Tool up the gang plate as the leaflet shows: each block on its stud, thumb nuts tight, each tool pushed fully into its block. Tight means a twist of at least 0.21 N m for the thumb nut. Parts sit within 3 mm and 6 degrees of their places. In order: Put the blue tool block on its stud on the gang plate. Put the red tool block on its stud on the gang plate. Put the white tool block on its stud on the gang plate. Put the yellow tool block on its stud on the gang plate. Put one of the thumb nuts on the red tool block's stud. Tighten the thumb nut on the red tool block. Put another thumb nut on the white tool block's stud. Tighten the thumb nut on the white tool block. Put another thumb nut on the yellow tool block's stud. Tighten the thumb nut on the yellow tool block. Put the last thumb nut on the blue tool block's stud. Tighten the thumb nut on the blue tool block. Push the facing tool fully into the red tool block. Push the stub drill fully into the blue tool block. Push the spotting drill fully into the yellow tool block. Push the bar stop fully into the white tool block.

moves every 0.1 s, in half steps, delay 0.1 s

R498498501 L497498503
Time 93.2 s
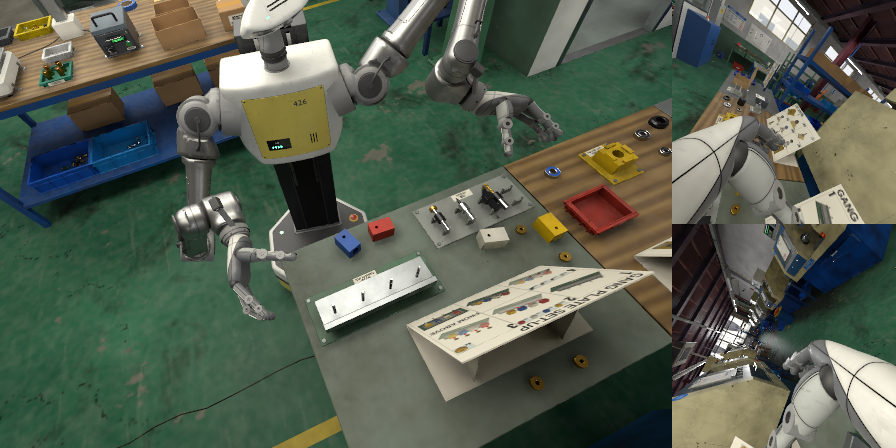C557 R458649315592497460462529412104t509490633i525612635m507613635r489613631e373713377 L596633386536538414409493459104t509510633i525388635m506387635r489387631e573574490

R496494502 L497494503
R497486503e500488500 L498486501e503490497
R497474503e499476503 L498474501e507478495
R498464501e499464503 L497462503e507466495
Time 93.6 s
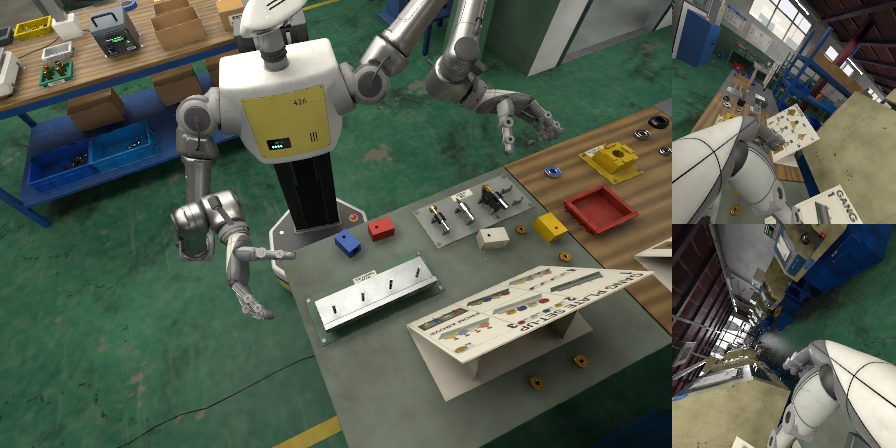C557 R458646315592497460462529412104t509490633i525612635m507613635r489613631e373710376 L596630386536538415409493459104t509510633i525388635m506387635r489387631e573572490

R498456501e500458500 L497454503e502458499
R497444503e503450492 L497444503e496454502
R497446503e503450492 L498446501e498454501
R498454501e501456497 L498452501e501458497
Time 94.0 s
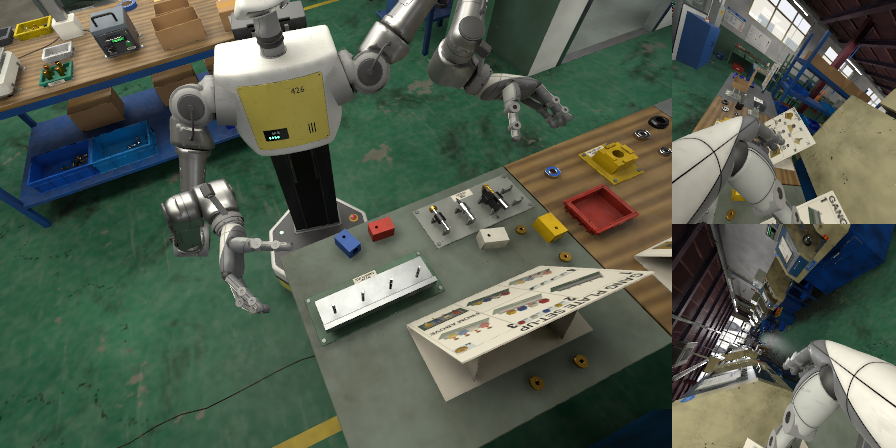C557 R458637315592497460462529412104t509490633i525612635m507613635r489613631e374703376 L595621386536538415409493459104t509510633i525388635m506387635r489387631e573565490

R498458501e500458500 L499456503e503460497
R498456501e500458500 L497454503e504460498
R497454503e500458500 L497454503e503460497
R497454503e500458500 L497454503e503460497
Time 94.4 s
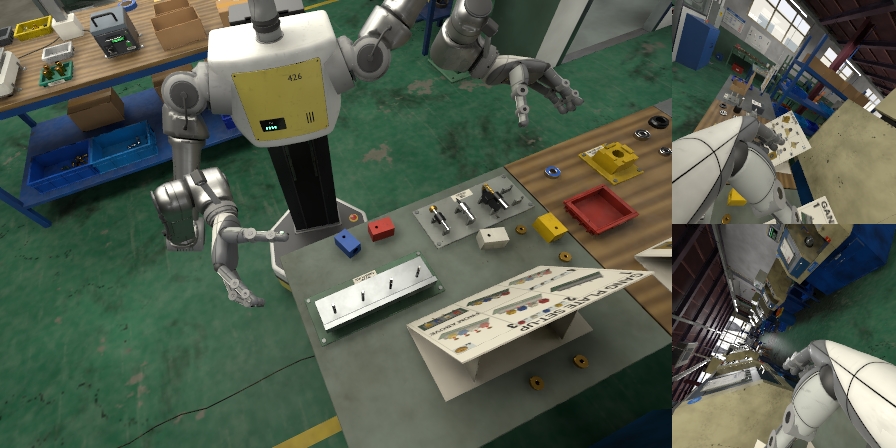C557 R458628314592497460462529412104t509490633i525612635m507613635r489613631e374693375 L595611386536538415409493459104t509510633i525388635m506387635r489387631e572555491

R496456502e500458500 L499456503e503458497
R498460501e499460503 L498458501e506460493
R498458501e498458501 L496456502e505460496
R497456503e500458500 L497456503e505460496
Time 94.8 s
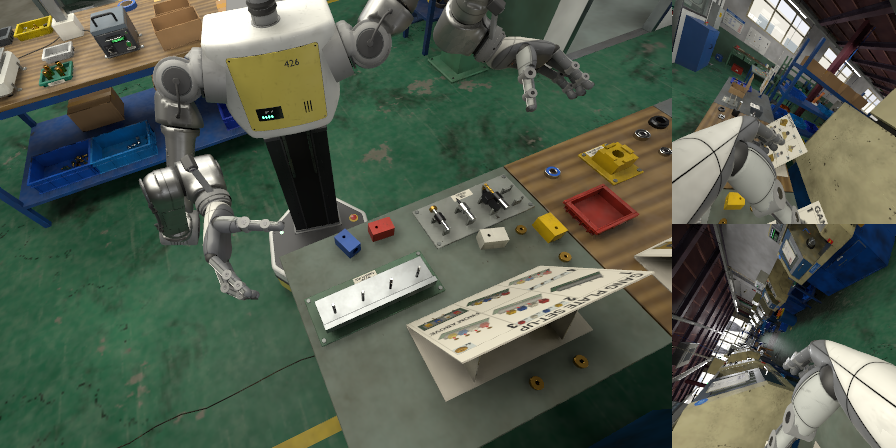C557 R458619314592497460462529412104t509490633i525612635m507613635r489613631e374684375 L596602386536538415409493459104t509510633i525388635m506387635r489387631e572546491

R497456503e500458500 L497456503e505458496
R497456503e500458500 L497456503e505458496
R496456502e500458500 L499456503e505458496
R496458502e499460503 L498458501e506460493
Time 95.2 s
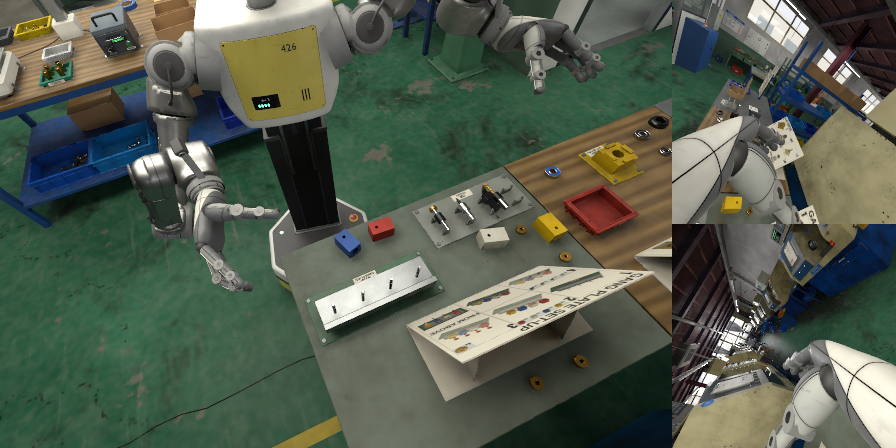C557 R458609315592497460462529412104t509490633i525612635m507613635r489613631e374675375 L596593386536538415409493459104t509510633i525388635m506387635r489387631e572537491

R498466501e497464508 L496464502e510462492
R499478503e497474510 L497476503e511472491
R497488503 L497488503
hold
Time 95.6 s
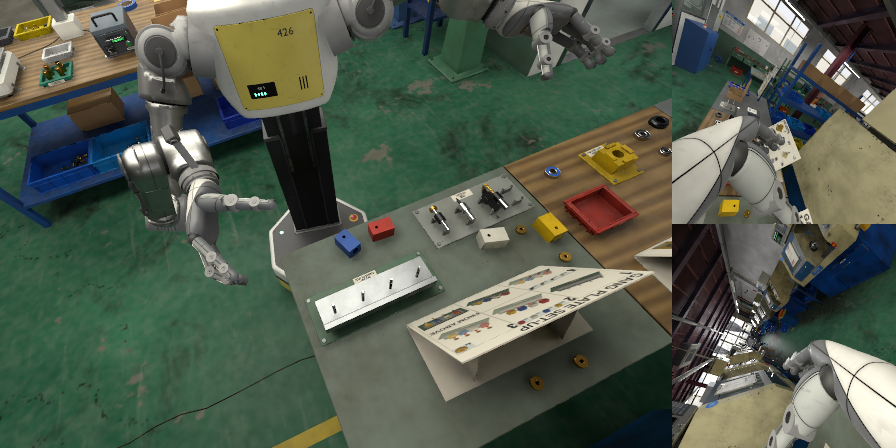C557 R458603315592497460462529412104t509490633i525612635m507613635r489613631e373667377 L596587386536538415409493459104t509510633i525388635m506387635r489387631e573529490

hold
hold
hold
R498506496504496498500
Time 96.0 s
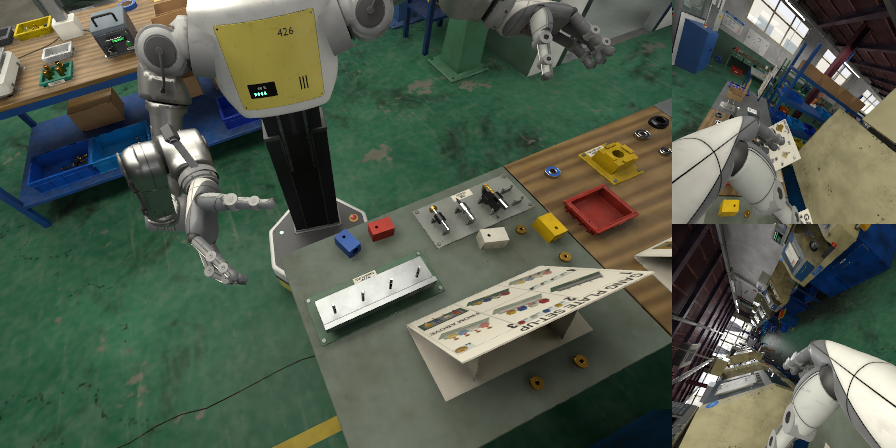C557 R458603315592497460462529412104t509490633i525612635m507613635r489613631e373667377 L596587386536538415409493459104t509510633i525388635m506387635r489387631e573529490

R501516487508492499500
R505530474516484498500
R506544463525476498500
R509560449533470497500
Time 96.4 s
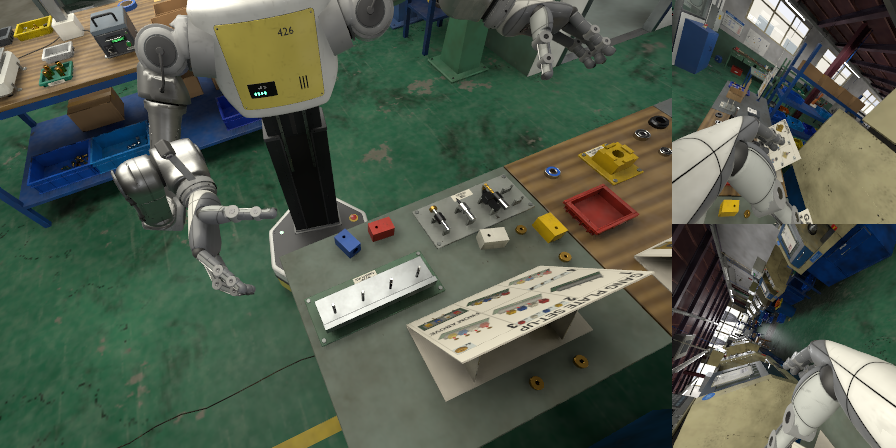C557 R460608311595499468470537412104t509490633i525612635m507613635r489613631e371667377 L596587386536538415409493459104t509510633i525388635m506387635r489387631e573529490

R510570440539464495500e489484485
R513576436541462494500e503484481
R512578435541462494500e515478472
R514578434542462496500e529474465
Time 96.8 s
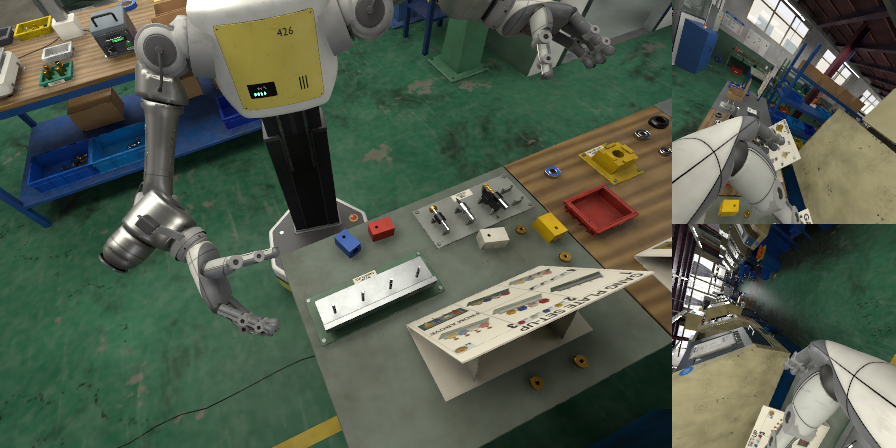C557 R463624299600501493494562422104t509490633i525612635m507613635r489613631e369663374 L595587386536538415409493459104t509510633i525388635m506387635r489387631e573529490

R516578437542464496500e545470456 L499498503
R515568446535468496500
R510554457529474497500
R508536471521482498500
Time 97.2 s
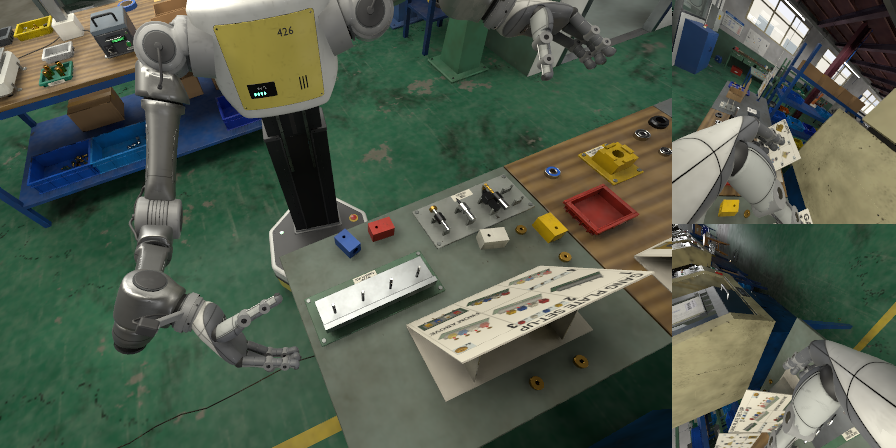C557 R466640286598495521516582446104t509490633i525612635m507613635r489613631e379655363 L596587386536538415409493459104t509510633i525388635m506387635r489387631e573529490

R504522483513490499500
R500510494
R498500501501500502500
hold
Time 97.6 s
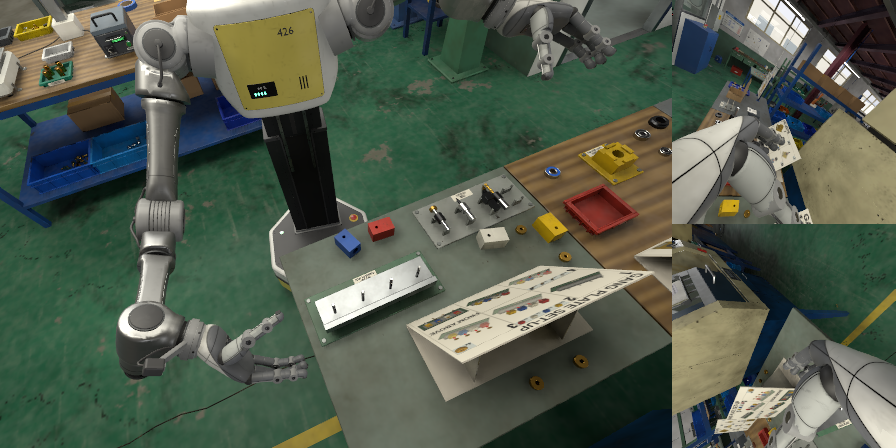C557 R467644284596493526519585451104t509490633i525612635m507613635r489613631e382653360 L596587386536538415409493459104t509510633i525388635m506387635r489387631e573529490

hold
hold
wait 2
R495498504
hold
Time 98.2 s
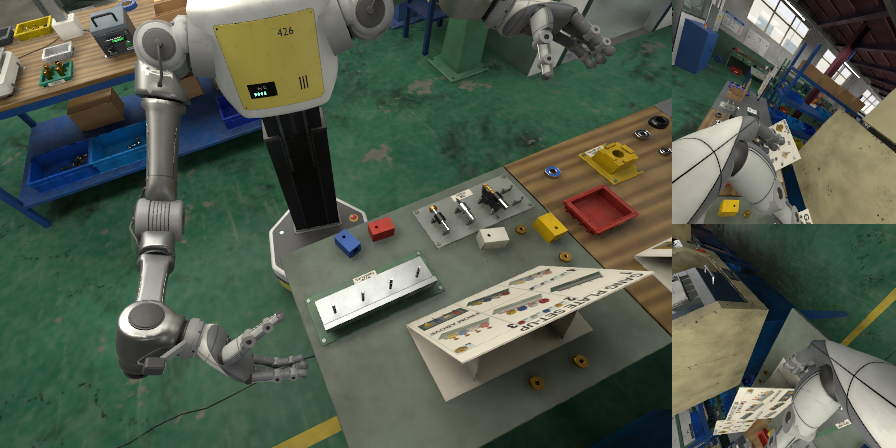C557 R467644284596493526519585451104t509490633i525612635m507613635r489613631e381653360 L596587386536538415409493459104t509510633i525388635m506387635r489387631e573529490

hold
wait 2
Rr500491501
Rr499460495
Ri501500500r500434467
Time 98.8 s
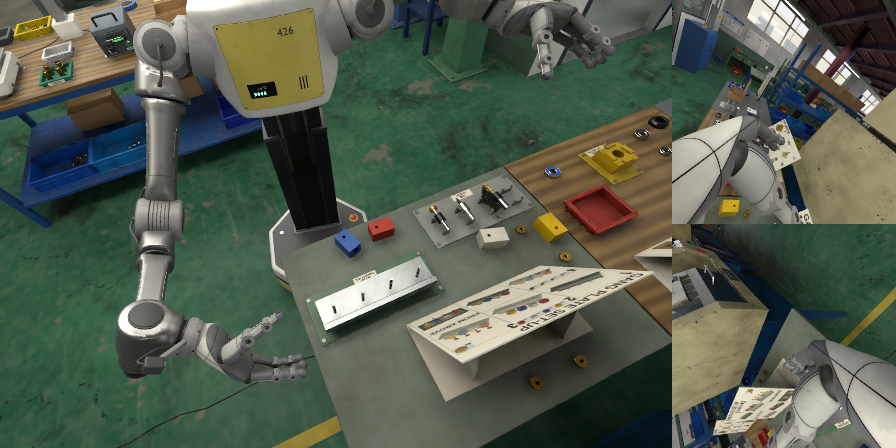C557 R467644284596493526519585451104t509490633i525612635m507613635r489611632e381653360 L596587386536538415409493459104t509510633i525388635m506387635r489387631e573529490

Rr500445446
Rr502474452
Rr501496473
hold
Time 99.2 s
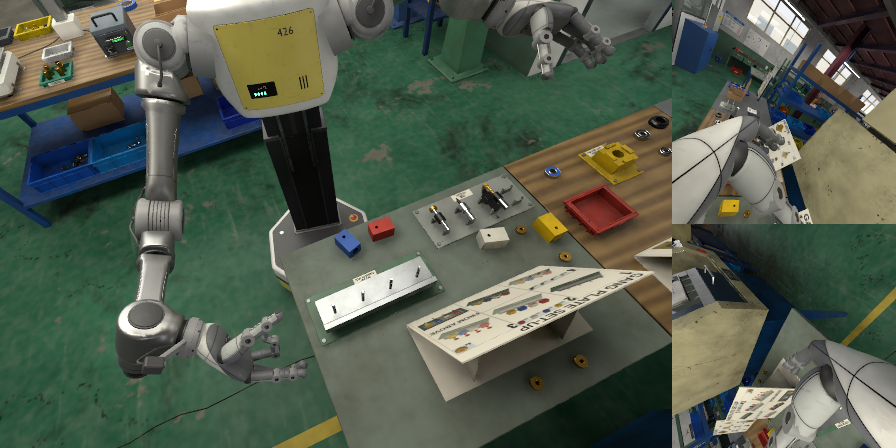C557 R467644284596493526519585451104t509490633i526612635m507613635r489543582e381653361 L596587386536538415409493459104t509510633i525388635m506387635r489387631e573529490

Rr500500495
R499500507498500501500t501505501i500496501m500496500r500500498
R500504517498502505500t501509501i500493501m500493500
R501512534496504510500t502511500i500490500m500490500
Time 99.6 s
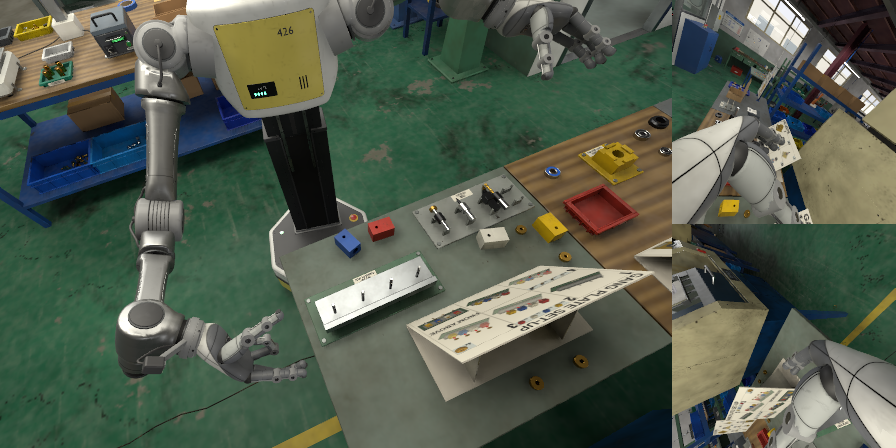C557 R467644284596494526518585451104t509491633i526611635m507612635r489543572e381653361 L596587386536538415409493459104t509510633i525388635m506387635r489387631e573529490

R504520552492506518500t502510500i500490500m500490500
R507530571489506526500t502509500i500491499m500489500e469526530
R511536584487508531500t502509500i500491500m500489500e466526533
R514542592486508534500t501505500i500490500m500489500e465522531
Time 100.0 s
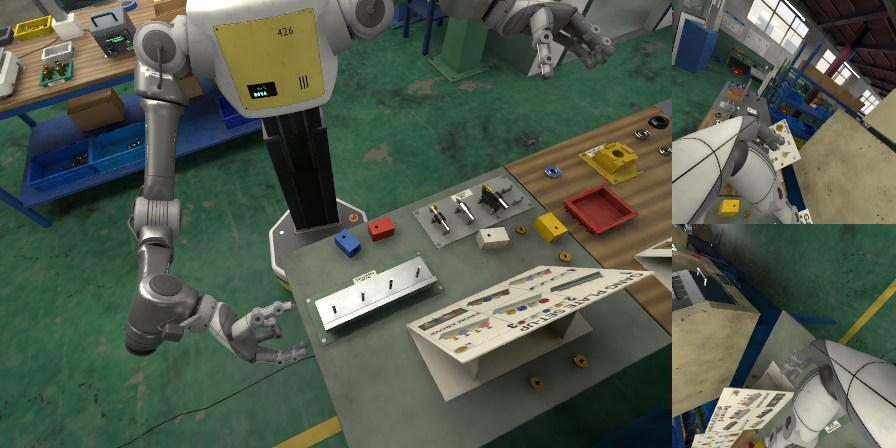C557 R468649294597508521505584446078t511505634i526598636m506599635r489543572e375658366 L595587386536538415409493459104t509510633i525388635m506387635r489387631e573529490

R515544595484508535500t501504500i500495500m500495500e469516525
R516544597484508535500t501504500i500496500m500496500e478512520
R516544597485508537500i500498500e488508513
R516544597486508536500t500504500i500497500m500497500r500500499e503506507
